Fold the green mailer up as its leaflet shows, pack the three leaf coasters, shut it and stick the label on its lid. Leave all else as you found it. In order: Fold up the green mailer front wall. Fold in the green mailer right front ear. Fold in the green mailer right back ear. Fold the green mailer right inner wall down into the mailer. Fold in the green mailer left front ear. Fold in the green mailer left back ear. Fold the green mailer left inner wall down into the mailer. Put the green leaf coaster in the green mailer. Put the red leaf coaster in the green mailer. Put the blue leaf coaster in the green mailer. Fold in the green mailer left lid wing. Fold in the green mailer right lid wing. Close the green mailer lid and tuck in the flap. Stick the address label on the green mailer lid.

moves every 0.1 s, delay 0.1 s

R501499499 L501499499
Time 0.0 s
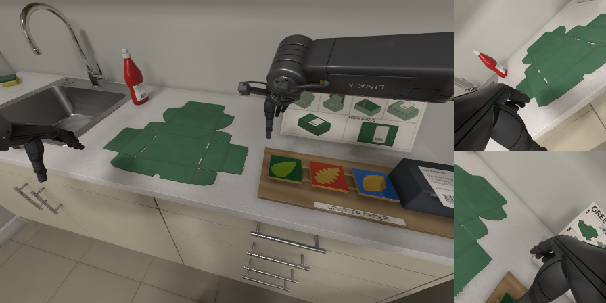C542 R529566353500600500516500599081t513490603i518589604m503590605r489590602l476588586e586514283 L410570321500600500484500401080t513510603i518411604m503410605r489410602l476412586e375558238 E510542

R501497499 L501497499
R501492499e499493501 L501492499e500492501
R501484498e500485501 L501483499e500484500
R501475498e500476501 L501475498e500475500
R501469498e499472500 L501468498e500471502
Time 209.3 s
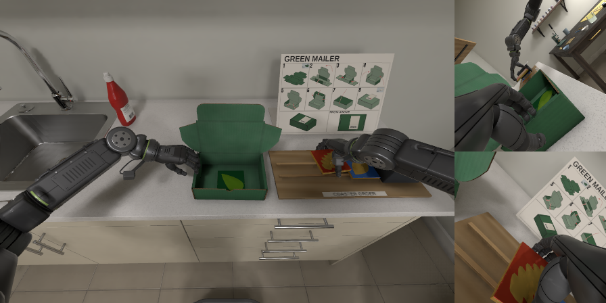C547 R580612343499600506490494599081t496486599i519587603m503588602r488588600l476598578e627556258 L473614334538592506408538500028t512481605i518440605m503440605r490440602l477438592e394585272 E500548

hold
hold
R481492486500491500500
R462485473500482500500
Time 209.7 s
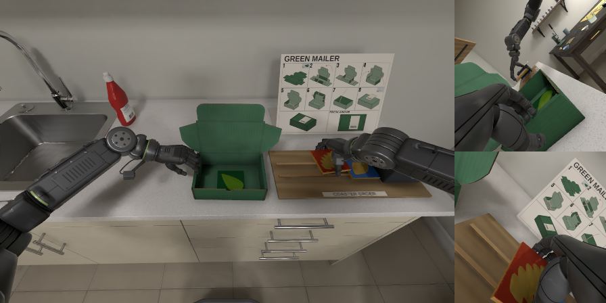C547 R579612343499600505490495599081t496486599i519587603m503588602r488588600l476598578e627556258 L473614334538592506408538500028t512481605i518440605m503440605r490440602l477438592e394585272 E500548

R448481462500472500500
R445482459500465500500 Lm500500501
R447485459500461500500e501494499
R448488460499459500500e499493506
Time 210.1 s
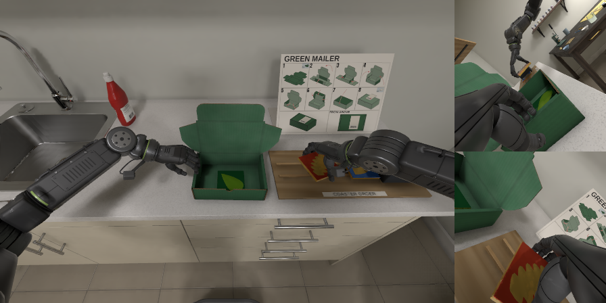C547 R565607333498600505463494593081t496486599i519587603m503588602r488588600l476598578e627554257 L473614334538592506408538500028t512481605i518440605m503440605r490440602l477438592e394585272 E500548

R449490466499458500500e495496515
R448491474499458501500
R446492486499458501500
R444494495499459501500
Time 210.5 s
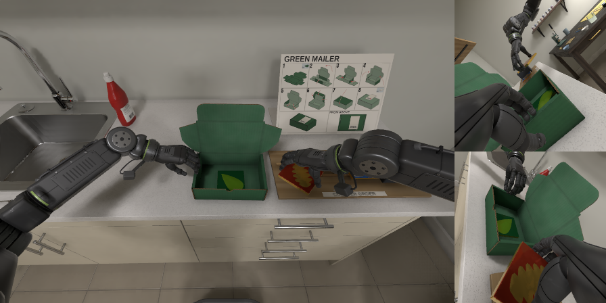C547 R546603321496600503421495561081t496486599i519587603m503588602r488588600l476598578e625554264 L473614334538592506408538500028t512481605i518440605m503440605r490440602l477438592e394585272 E500548

R441496504500461501500
R438497511500466501500
R436499518500474501500e451507560 Li500502499
R435502523500482501500e446507556
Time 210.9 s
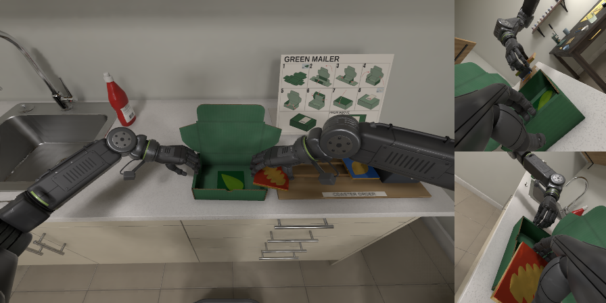C547 R528602321495600501403495525081t496486599i519587603m503588602r488588600l476598578e616556278 L473614334538592506408538500028t512481605i518440605m503440605r490440602l477438592e394585272 E500548

R440512524500488501500e447508547
R448525521501492500500e451515536
R466543513501495500500e464523521
R482556506e478529508 Lm500501500
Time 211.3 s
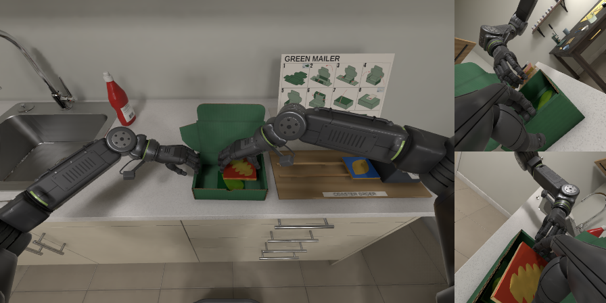C547 R508605329495600499400495506081t496486599i519587603m503588602r488588600l476598578e599558295 L473614334538592506408538500028t512481605i518440605m503439605r490440602l477438592e395585272 E500548

R495554501 Li500502500m500502500
R500543499
R501528499
R501517499
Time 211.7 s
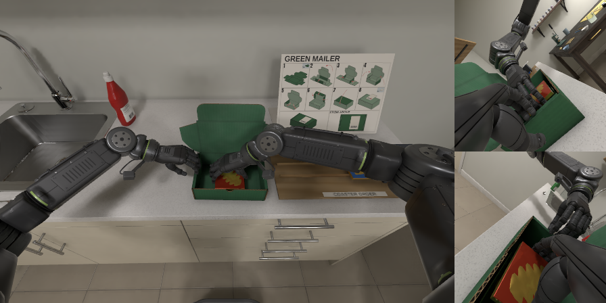C547 R503624331495600499400495504081t496486599i519587603m503588602r488588600l476598578e592569297 L473614333538592506408538500028t512481605i518440605m503440605r490440602l477438592e394585271 E500548

hold
hold
Li500502501m500502501
hold
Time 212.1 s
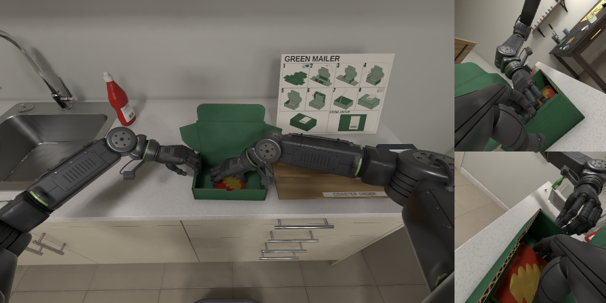C547 R503627331495600500400495504081t496486599i519587603m503588602r488588600l476598578e592570297 L473614334538592506408538500028t512481605i518440605m503440605r490440602l477438592e394585272 E500548

Lm500503501
Lm500503500
hold
R501500500 Li500501499
R502500500
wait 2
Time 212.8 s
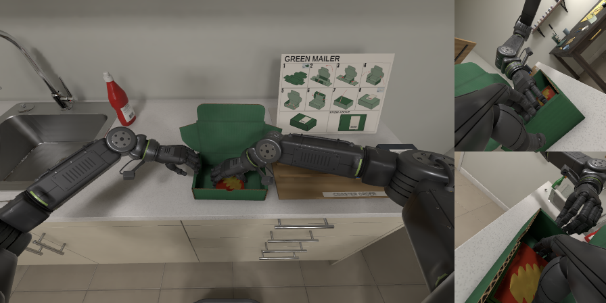C547 R504627331495600500400495504081t496486599i519587603m503588602r488588600l476598578e592570296 L473614334538592506408538500028t512481605i518441605m503440605r490440602l477438592e394585272 E500548

hold
R500499499t500512504i500495501m500496500r500495501
R500497499t500504501i500498500m500499500r500498500
R500491499t500499500i500501500m500501500r500501500
R500482499t500499499i500501500m500501500r500502500
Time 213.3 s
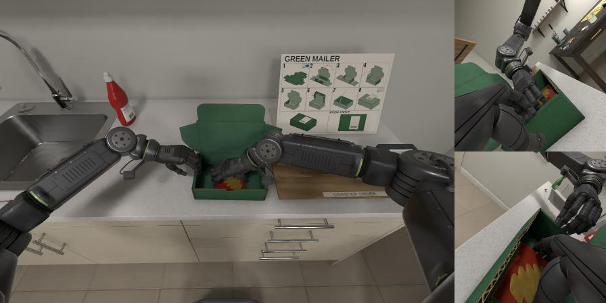C547 R504626331495600500400495504081t496485598i519587603m503588602r488588600l476598578e593569296 L473614334538592506408538500028t512481605i518440605m503440605r490440602l477438592e394585272 E500548

R500462498t500498499i500502500m500502500r500502500l500502498
R502445497t500497498i500502500m500503500r500502500l499503497e509471502 Lm500503500
R514440492500502500500t506495498i499505500m500507499r500506499l498506493 Lm500503499
R530447486500505500500t509492497i499512495m500511497r501510496
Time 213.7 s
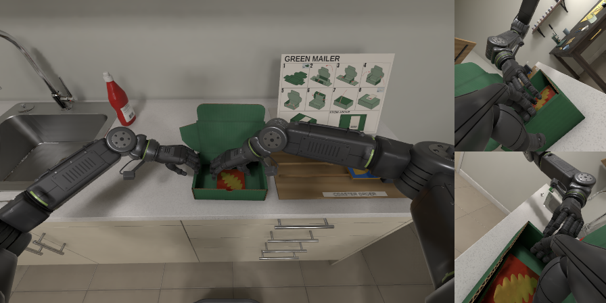C547 R504613330495600500400495505081t496483597i519590603m503591602r488591600l476599577e594565297 L473614334538592506408538500028t512481605i518440605m503440605r490440602l477438592e394585272 E500548

R548465479500508500500t511490495i499511493m500510495r501510495l499504496
R561482475500511500500t512494498i500508494l499503496
R567494476499518500500t508499500i500504496m500502498l499503496
R567500480499525500500t504503503i500500499
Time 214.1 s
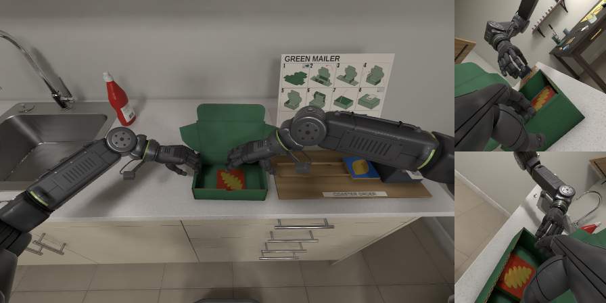C547 R520602324494600502401494515081t510473594i518602597m503602598r489602595l474604572e608557288 L473614334538592506408538500028t512481605i518440605m503440605r490440602l477438592e394585272 E500548

R563502487499533500500
R558503493499537500500t498503501l501499501 Lm500503500
R553504499499540499500t501501500l501498503
R549504505499540499500 Lm500503501
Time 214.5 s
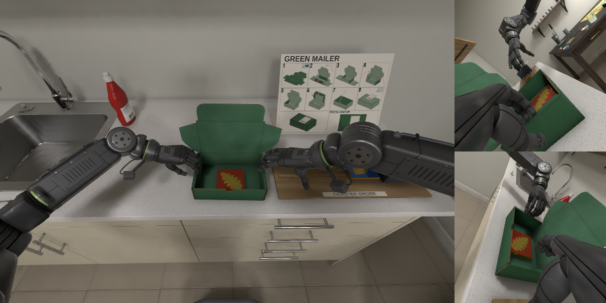C547 R543602320495600503417494556081t511477597i518601596m503602597r489602595l474604571e625554263 L473614334538592506408538500028t512481605i518441605m503440605r490440602l477438592e394585272 E500548

R545503512500541499500l501497504
R542502517500541500500l501496504
R543502522500541500500l501496504
R547502525500538499500
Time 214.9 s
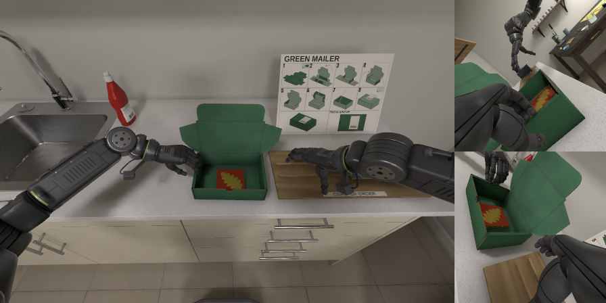C547 R557603324496600504447495585081t513477596i518601596m503602597r489602595l476600575e628553256 L473614334538592506408538500028t512481605i518441605m503440605r490440602l477438592e394585272 E500548

R556504527500531499500 Li501500501
R563505528500522499500
R569506529501516499500
R571506529501512499500
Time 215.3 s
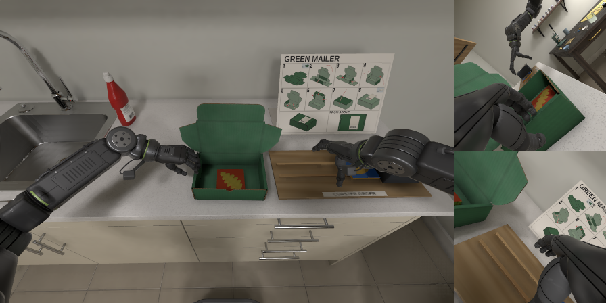C547 R576605334498600505479495598081t513477596i518601596m503602597r489602595l476599577e629553251 L473614334538592506408538500028t512481605i518440606m503440605r490440602l477438592e394585272 E500548

R572506529501510499500
R570508529500510499500
R566515526500509499500e499501507 Li499500500
R558522522500508499500e498501511 Lm500502500
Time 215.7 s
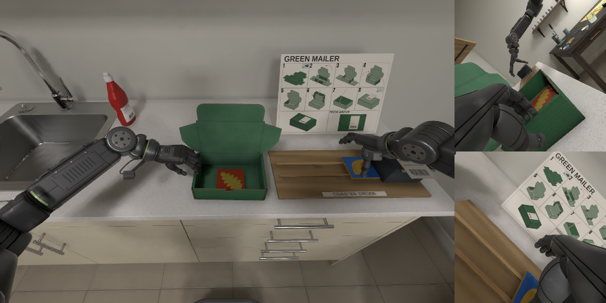C547 R600607344499600505492495600081t513477596i518601596m503602597r489602595l476599577e630552249 L473614334538592506408538500028t512481605i518441606m503441605r490440602l477438592e394585272 E500548

R539519514e498501508 Li499500499
R520511507
hold
hold
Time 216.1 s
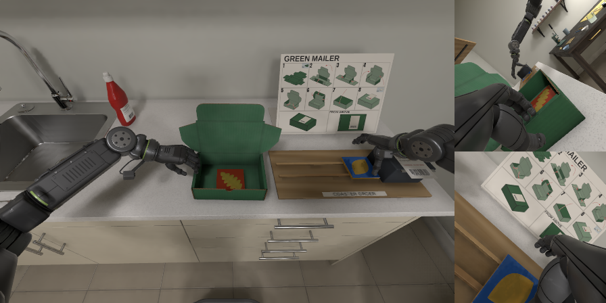C547 R613613348499600505497495600081t513477596i518601596m503602597r489602595l476599577e629553252 L473614334538592506408538500028t512481605i517441605m503441605r490440602l477438592e394585272 E500548

Li501499500
Lm501502500
hold
R499499500
R498499500 Lm500502500
Li500500501
hold
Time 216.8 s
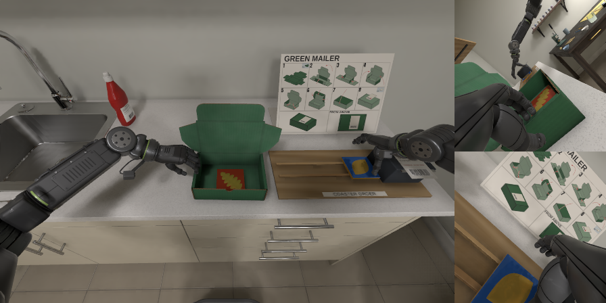C547 R613613348500600505497495600081t513477596i518601596m503602597r489602595l476599577e629553252 L473614334538592506408538500028t512481605i518440605m504440605r490440602l477438592e394585272 E500548

hold
hold
R499511498500499500500 Lm500502501
R499523497500498500500 Li499501500
R499530497
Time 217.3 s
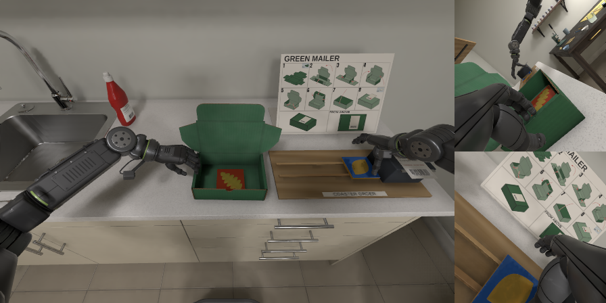C547 R612614348500600505497495600081t513477596i518601596m503602597r489602595l476599577e629553252 L473614334538592506408538500028t512481605i518440606m504440605r490440602l477438592e394585272 E500548

R499530498
R499523499
R499516499
R499508500
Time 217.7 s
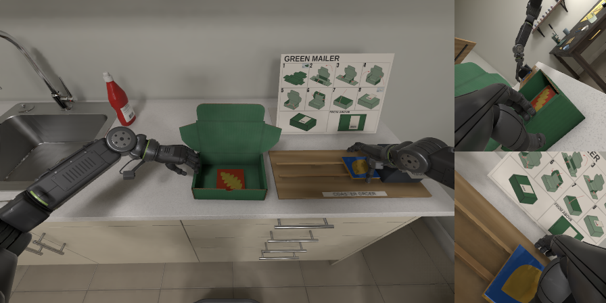C547 R612624348500600505496495600081t513477596i518601596m503602597r489602595l476599577e628555254 L473614334538592506408538500028t512481605i517440606m503440605r490440602l477438592e394585272 E500548

hold
Li501500500
hold
hold
Rt493501501i500497502m500497503r499495503
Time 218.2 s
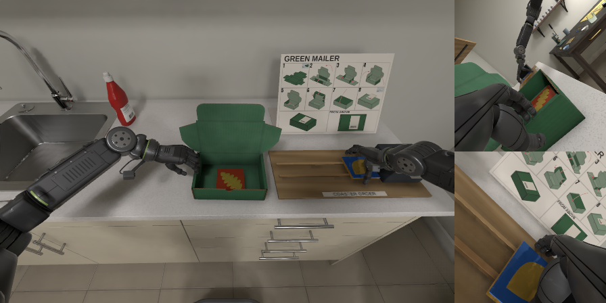C547 R612626348500600505496495600081t513477596i518601596m503602597r489602595l476599577e628556254 L473614334538592506408538500028t512481605i518440606m503440605r490440602l477438592e394585272 E500548

Rt493508504i501493503m500493502r499493503
Rt493509504i501493503m500492502r498492503 Lm500501500
Rt492508503i501493503m500492502r499492503 Li500501499
R499500499t493507502i500492503m500494502r500492502
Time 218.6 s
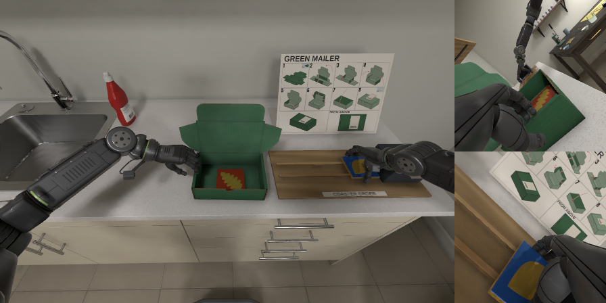C547 R612626348500600505496495600081t505484600i519595599m503594600r488595598l476599577e628556254 L473614334538592506408538500028t512481605i518440605m503440605r490440602l477438592e394585272 E500548

Rt493508502i500492502m500494502r501492502
Rt493510501i499492502m500494501r501492502
Rt493511502i499492502m500494502r500492502
Rt495512502m500494501 Li499501501
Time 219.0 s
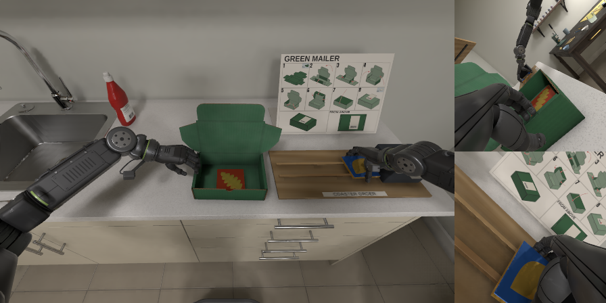C547 R612626348500600505496495600081t496487599i519588602m503588602r488588600l476599577e628556254 L473614334538592506408538500028t512481605i518440605m503440605r490440602l477438592e394585272 E500548

Rt499514504i499492502m499493501 Lm500502501
Rt501514505
Rt502514505
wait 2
R500499499
R500496499
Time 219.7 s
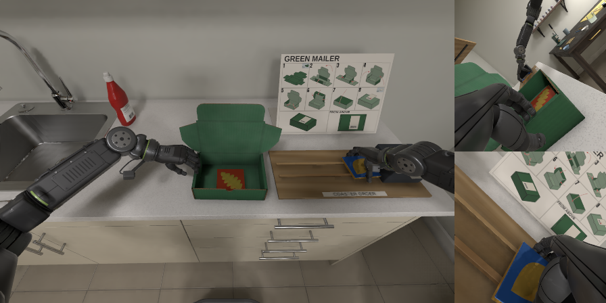C547 R612626348500600505495495600081t495486599i518587602m502588602r488588601l476599577e628556254 L473614334538592506408538500028t512481605i517440606m503440605r490440602l477438592e394585272 E500548

R500490500 Li501501499
R497482499
R488469494500498500500
R479460489500496500500
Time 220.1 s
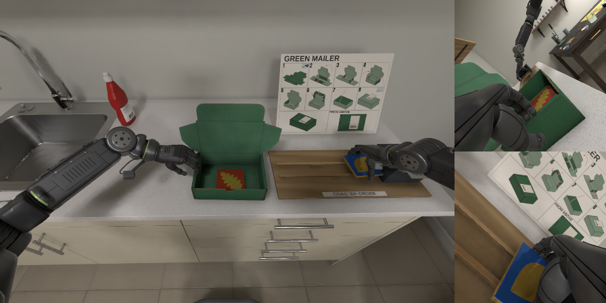C547 R612622348500600505496495600081t496485599i518586602m502587603r488588601l476599577e628555254 L473614334538592506408538500028t512481605i518440605m503441605r490440602l477438592e394585272 E500548

R480466489500496500500
hold
hold
Li499501501
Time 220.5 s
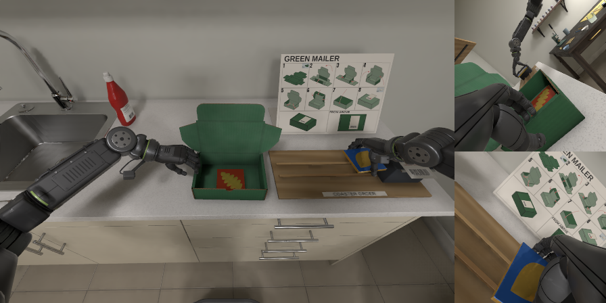C547 R607612345500600505492495600081t496486599i518586602m502587603r488588601l476599577e629552250 L473614334538592506408538500028t512481605i518440605m503440605r490440602l477438592e394585272 E500548

hold
hold
R476494492500495500500 Li500501500
R452490483500490500500 Lm500501500
R434486477500486500500
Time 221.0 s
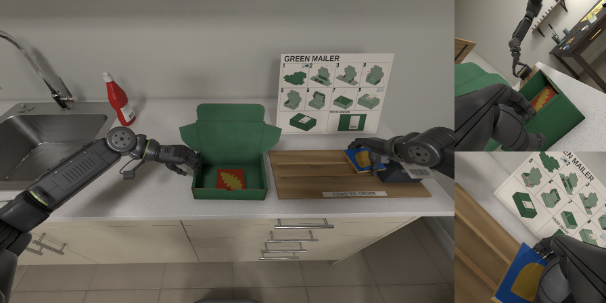C547 R603612344499600505489495599081t496486599i518586602m502587603r488588601l476599577e629552249 L473614334538592506408538500028t512481605i517440606m503440605r490440602l477438592e394585272 E500548

R429486474500484500500
R429487472500479500500
R429489469500473501500
R430490467500469501500
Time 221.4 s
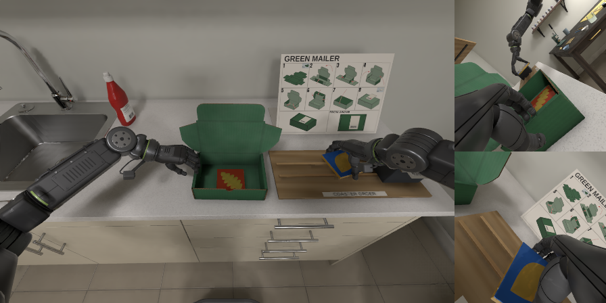C547 R583608336499600505473495596081t496486599i518586602m502587603r488588601l476599577e630552249 L473614334538592506408538500028t512481605i517440606m503440605r490440602l477438592e394585272 E500548

R430490466499466501500e497499516
R430490467499464501500 Li501501499
R431490470499462501500
R433492479500460501500
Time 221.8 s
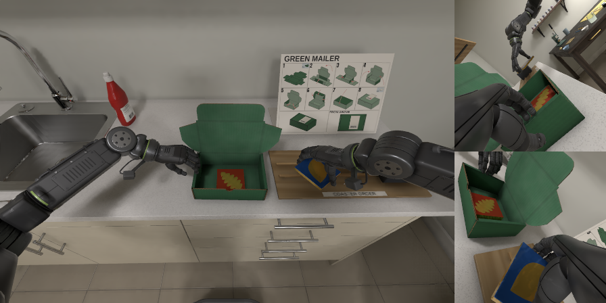C547 R556604324497600504435495576081t496486599i518586602m502587603r488588601l476599577e628553257 L473614334538592506408538500028t512481605i518440605m503440605r490440602l477438592e394585272 E500548

R435493489500458501500
R436495498500458501500 Li500502500
R436496505500460500500
R434497514500467501500e455506563
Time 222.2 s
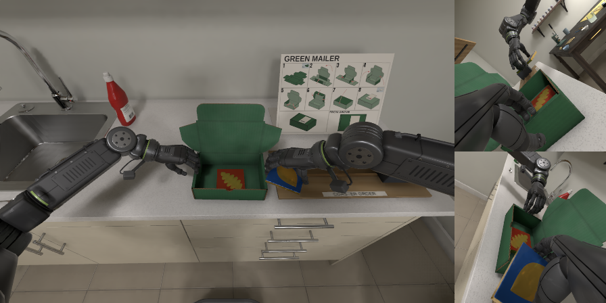C547 R537602320495600502410495542081t496486599i518586602m502587603r488588601l476599577e622554269 L473614334538592506408538500028t512481605i518440605m503440605r490440602l477438592e394585272 E500548

R432500521500476501500 Lm500502501
R433506525500484501500 Li499502500
R438516525500488500500
R455535517
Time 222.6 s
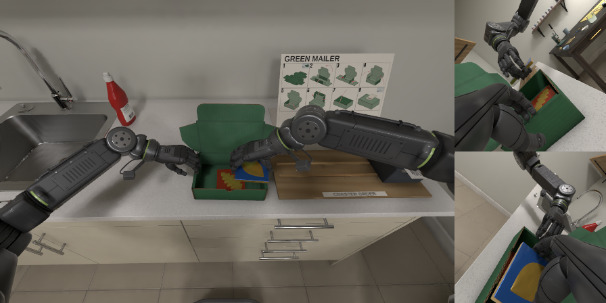C547 R515602326495600500401495511081t496486599i518586602m502587603r488588601l476599577e605557290 L473614334538592506408538500028t512481605i518440605m503440605r490440602l477438592e394585272 E500548

R475553509e473526513 Li500502500
R491554502e486525503
R499544500
R501528499
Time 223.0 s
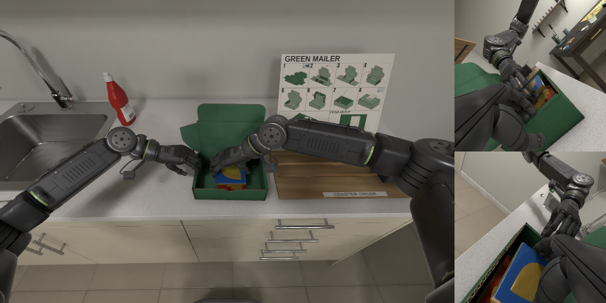C547 R503617331495600499400495504081t496486599i518586602m502587603r488588601l476599577e593564297 L473614333538592506408538500029t512481605i517440605m503439606r490440602l477438592e395585272 E500548

R501517499
Lm501503500
R500503500501500500500
hold
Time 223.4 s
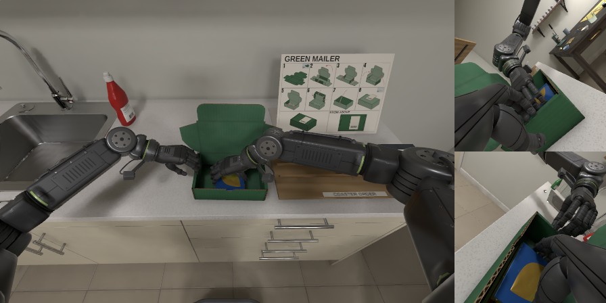C547 R503624331495600500400495505081t496486599i518586602m502587603r488588601l476599577e593568297 L473614334538592506408538500028t512481605i517440605m503440605r490440602l477438592e394585272 E500548

R500500499 Lm500503500
hold
hold
hold
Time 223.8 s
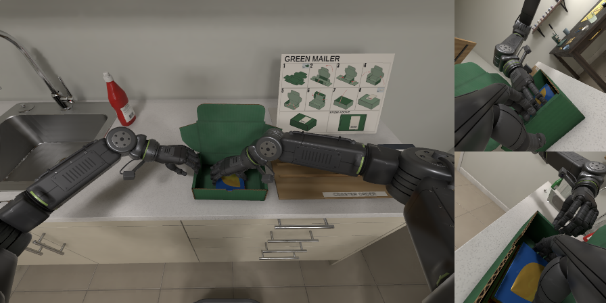C547 R503625331495600500400495505081t496486599i518586602m502587603r488588601l476599577e592568297 L473614334538592506408538500028t512481605i518440605m504440605r490440602l477438592e394585272 E500548

hold
R501500499
hold
hold
Li500503500
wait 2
Rt500507503i500497501m500497501r500497501 L500500499t500505500i500497500m500498500r500495500l500495500
Rt500499500i500500501m500499500r500500501 L500496499t500511500i500490499m500491500r500490500l500489500
Ri500501500m500501500r500501500l500501499 L500491499t500515500i500482499m500484500r500487500l500485499
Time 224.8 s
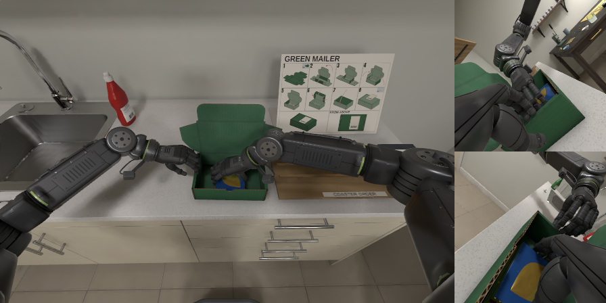C547 R504625331495600500400495505081t496485599i518587602m502587603r488588601l476599577e593568296 L473614334538592506408538500029t512482605i518440606m504440605r490439602l477437592e394585272 E500548

Rt500499500i500501500m500502500r500502500l499502498 L499485499499498501500t500512500i500483499m500485500r500488500
Rt500498499i500502499m500503500r500502499l499503497 L494482499493487502500i500492500m500492500e489485497
Rt500497498i500503499m500503500r500503500l499503497 L487481499485474503500e481478491
Rt506492495i500508498m500508497r501508497l499504495 L481481500479465502500i500502501
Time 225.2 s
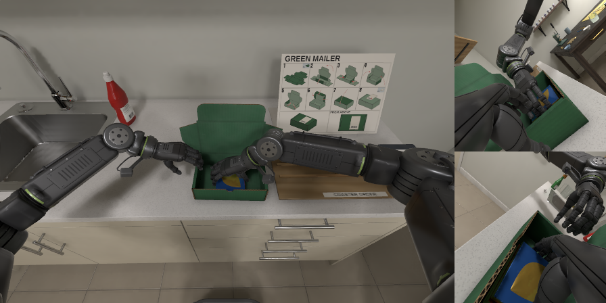C547 R504625330495600500400495505081t496483598i518589602m502590603r488590601l475601574e593568296 L472609333536593505407536491061t512497605i518422605m503424606r490424602l477422591e391581270 E500548

R500500498t510490495i499513494m501511495r501511495l499504496 L478480502477461500500
R500504496500500497500t510489493i499515491m501513493r501513492 L477482506476461495500i500501500
R500508494500500495500t509493495i500512491m501512492r501508494 L476483510476462489500
R500512494500500495500t507496497i500506495r501507494 L475485512476463485500
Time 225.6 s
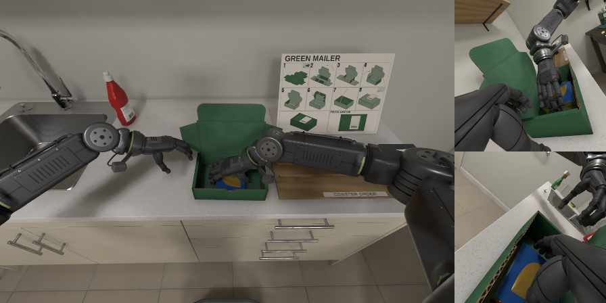C547 R504625330496600500400496505081t505473592i518602597m503601598r489601596l474605570e593568296 L465603334536593497419529448061t512497605i518424606m503424606r490423602l477422591e386574266 E500548

R500513495t506499499 L475485514477463483500
R500514497t504501502m500501500 L477485518478463482500
R500513497t503502501 L481486526480463480500
R501510498t500502501 L488488542484463477500
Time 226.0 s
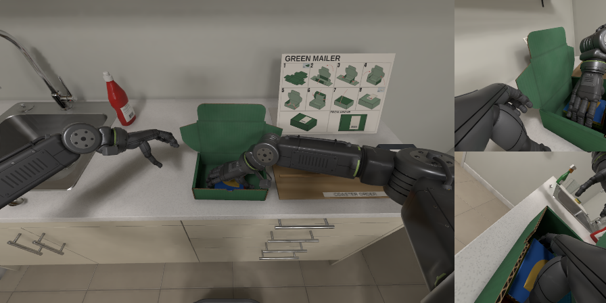C547 R504629329500600500400500505081t513469590i518608592m503609592r490608590l474604571e592569297 L457598339555583492456521413061t512497605i518424605m503424606r490423602l477422591e381570260 E500548

R501507498t498501501m500499501 L496490555488464475500
Rt499501500 L507494559493469477500e519515528
Rt500501501m501497502 L518498553497476482500
Rt500502501 L528502537499486488500
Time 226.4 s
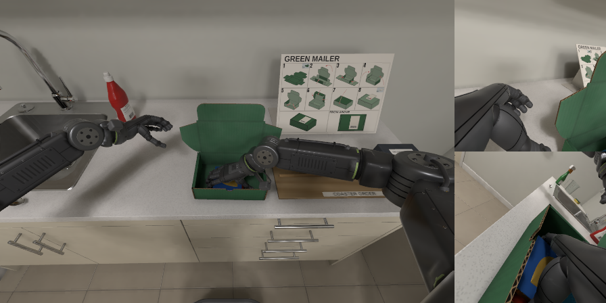C547 R504630329499600500400499505081t513470591i518608591m503610591r490608590l474604571e591570297 L455594356576564507499511401061t512497605i518424605m503424606r490423602l477422591e384572265 E500548

Rt499503502i500499501m500499501r500496503l502496505 L532504523500493493500
Rt499506504i500497502m500498501r500496504 L525504511
hold
Rl500500501 L505501500501499500500
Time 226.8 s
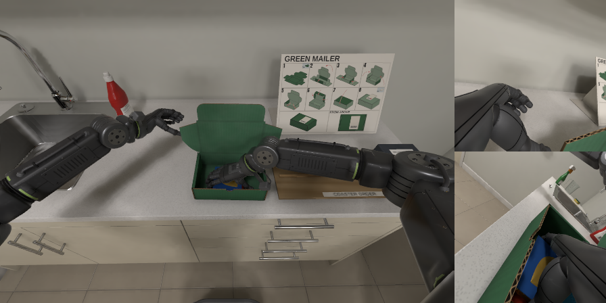C547 R503631329499600501400499505081t513470590i518608592m503610591r490606592l475602573e591570297 L464595366582555515513509401061t512497605i518424605m503424606r490423602l477422591e391577273 E500548

Rr500498501
hold
hold
hold
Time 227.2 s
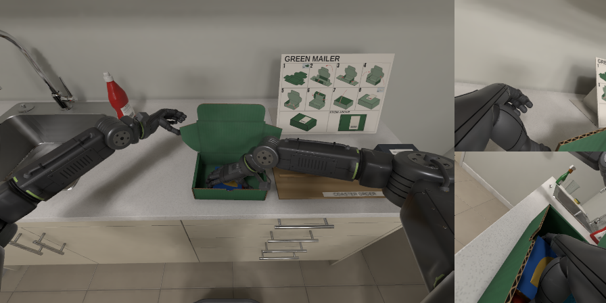C547 R503630329499600501400499505081t513471591i518607592m503610591r490606592l475602573e591570297 L465595367582555517514510401061t512497605i518424605m503424606r490423602l477422591e392578273 E500548

Rt500506504m500498502
Rr500499501 L501499500
Rm500497502 L501500500
Rl499500500 L501500500
hold
Rl500501499
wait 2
Rt499506505r501499500l499501499 L503500486499502500500t500497500i500505500m500505500r500505500l500505501
Rl500499501 L506500472498504500500
L509500464496505500500t500497500i500505500m500505500r500505500l500505501
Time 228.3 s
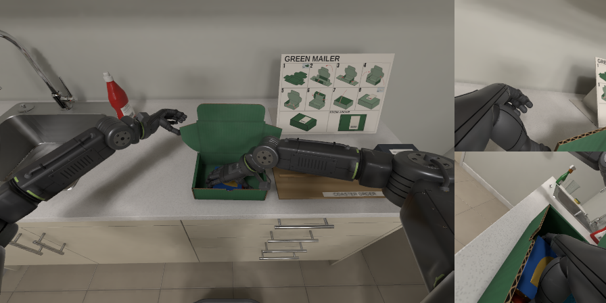C547 R503631329499600501400499505081t513471591i518607592m503610591r490606592l474604572e591570297 L466595365582555515513509401057t512496605i518426605m503426606r490426602l477425592e390578272 E500548

L512500465495507500500t500497500i500505500m500505500r500505500l500505500
L516499470495507500500t502497500i500505500m500505500r500505500
L520498476495508500500t502497500i500505500m500505500r500505500l500504500
L525497483495509500500t502497500i500505500m500506500r500505500l500504500
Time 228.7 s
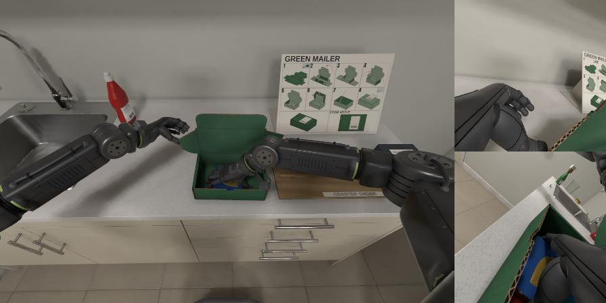C547 R504630329499600500400499505081t513471591i518607592m503610591r490606592l475602573e592570297 L469595354583556508506505400044t511489605i518432605m504431606r490431602l477431592e388577269 E500548

L528496489494509500500t502497500i500505500m500506500r500505500l500504500
L530495496494509500500t503497500i500505500m500506499r500505500l500504500
Rt499506504m500496503l500501499 L530494501494508500500t504498501i500505500m500506500r500505500l499504500
L526490503494508500500t504498501i500505500m500505500r500505500l499504500
